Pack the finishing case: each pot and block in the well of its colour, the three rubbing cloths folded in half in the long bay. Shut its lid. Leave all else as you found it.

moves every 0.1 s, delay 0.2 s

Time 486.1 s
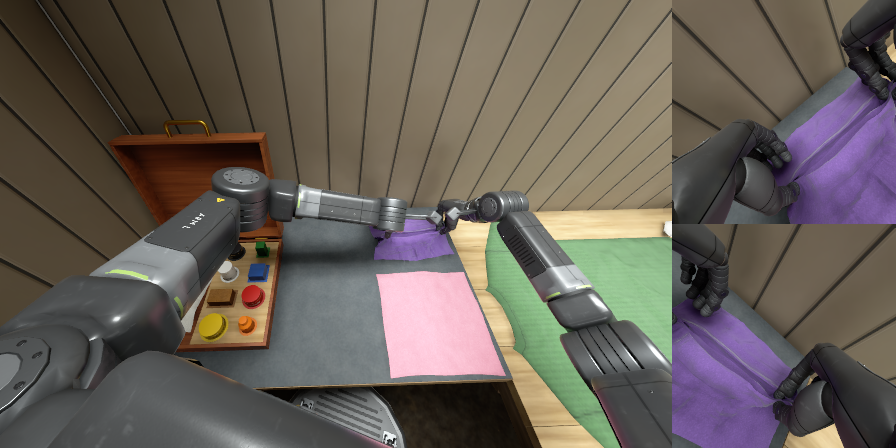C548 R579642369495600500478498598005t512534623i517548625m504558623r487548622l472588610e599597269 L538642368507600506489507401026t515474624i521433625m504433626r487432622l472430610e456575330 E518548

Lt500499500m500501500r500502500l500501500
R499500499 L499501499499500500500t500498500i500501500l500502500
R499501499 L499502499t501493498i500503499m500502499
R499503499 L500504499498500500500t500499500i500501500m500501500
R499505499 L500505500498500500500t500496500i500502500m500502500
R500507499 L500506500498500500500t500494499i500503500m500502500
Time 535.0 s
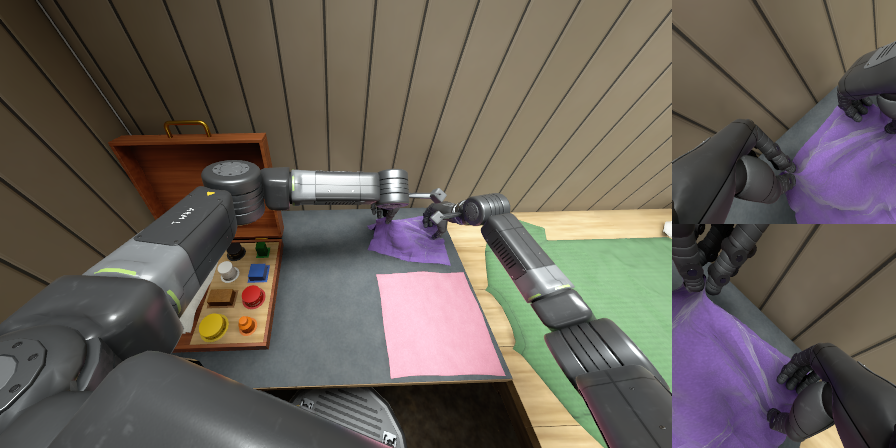C548 R574646370499600501480499598033t515523624i521570625m504571625r488572622l472573609e595600270 L538630370505600499485500401004t514462625i521449626m504435624r488448622l472446609e454572331 E518548

hold
R500499499
hold
R500499499
hold
R499501499
R498504498
R497505498
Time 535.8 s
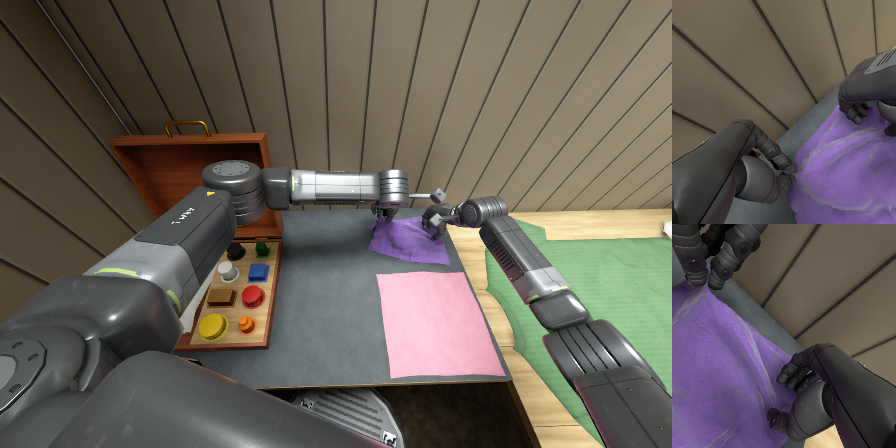C548 R574648370499600501480499598033t515523624i521570625m504571625r488572622l472573609e595600270 L538630370505600499485500401004t514462625i521449626m504435624r488448622l472446609e454572331 E518548

R498505498
R499503498
R499503498
hold
hold
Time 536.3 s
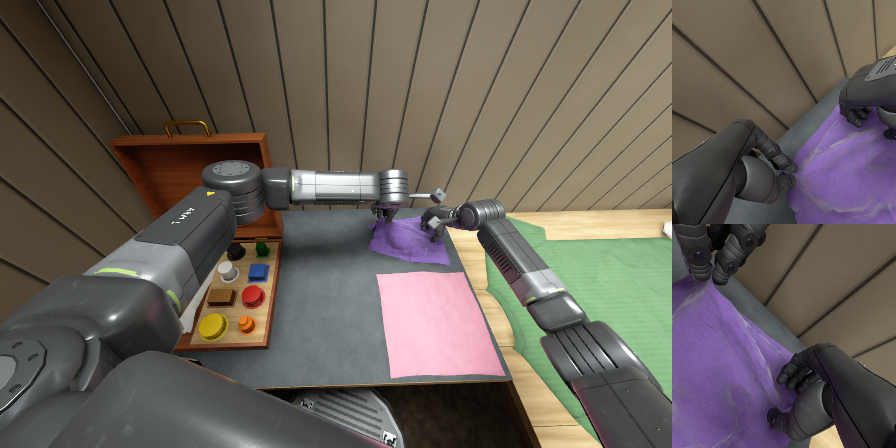C548 R574650370499600501480499598033t515523624i521570625m504571625r488572622l472573609e595601270 L538630370505600499485500401004t514462625i521449626m504435624r488448622l472446609e454572332 E518548

hold
hold
Rt501499501
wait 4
R499502498499500500500
hold
Rt501498500
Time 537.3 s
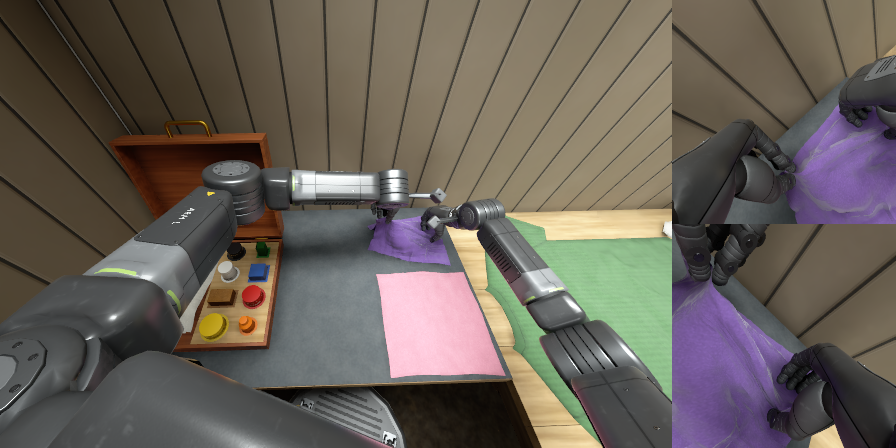C548 R574650370499600501480499598033t515523625i521570625m504571625r488572622l472573609e594601270 L538630370505600499485500401004t514462625i521449626m504435624r488448622l472446609e454572332 E518548

Rt500506500i500495500m500495500r500494500l500495500
hold
Ri500495500m500495500r500494500l500495500
Rt501507499i500495500m500495500r500494500l501495500
Rt501502499i500495500m500495500r500494500l501495500
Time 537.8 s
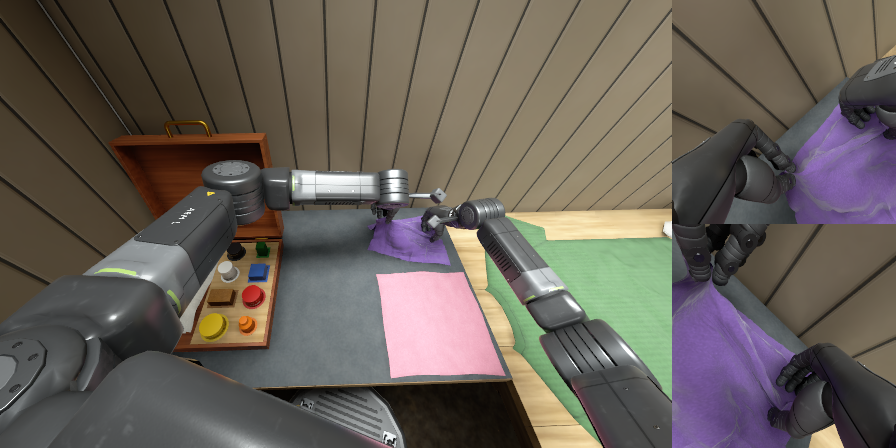C548 R574649370499600500480500598027t514525625i521566625m504566625r488567622l472569609e594601270 L538630370505600499485500401004t514462625i521449626m504435624r488448622l472446609e454572332 E518548

Ri500494500m500495500r500494500l500495500
R499501500i500494500m500495500r500494500l500496500
Ri500494500m500495500r500494500l500496500
Ri500493500m500495500r500494500l500495500
Ri500492499m500494500r500494499l500495500
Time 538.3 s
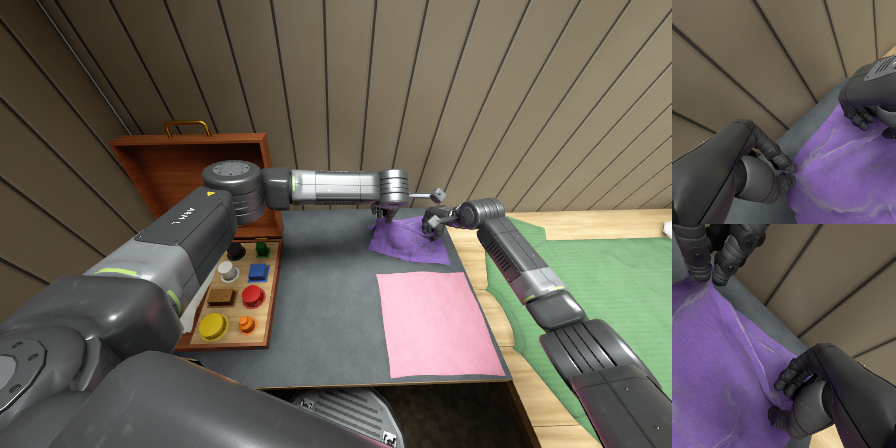C548 R574649370499600500480500598019t515526624i521560626m504560626r488557622l472561609e594601270 L538630370505600499485500401004t514462625i521449626m504435624r488448622l472446609e454572331 E518548

Ri500491499m500494500r500494499l500495500
R500502497i500491498m500494499r500494500l500495500
Rt500502500m500498499l500495500
Rt500507499m500497499l500494500
R500502498t501512498i499496499m500496499
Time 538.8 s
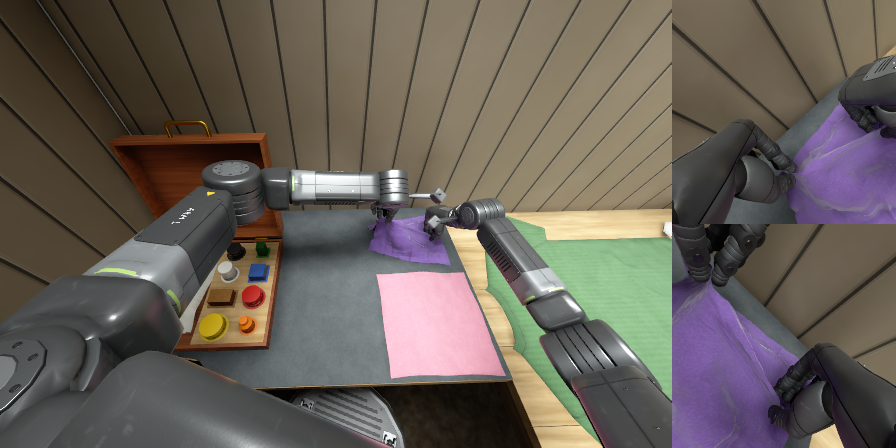C548 R574649370499600501480499598010t515527624i521549625m504553626r487548622l472554609e594601270 L538630370505600499485500401004t514462625i521449626m504435624r488448622l472446609e454572331 E518548

Rt501512497i499496498m500495498
Rt501509498i499495498m501495498
R500502497t501510498i500495498m501496499
R500502498
Rm500498500
